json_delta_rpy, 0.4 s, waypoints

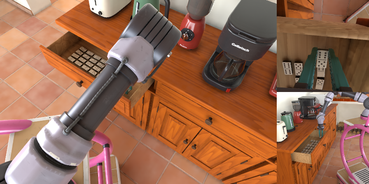R 514 405 49, -2 2 -100, -71 -71 0, 23. Camera 442 -150 912, 12 52 -84, 98 -18 3

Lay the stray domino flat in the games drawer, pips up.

{"arm": {"position": {"x": -0.5, "y": 0.2, "z": -17.2}, "grip": 0.26}}
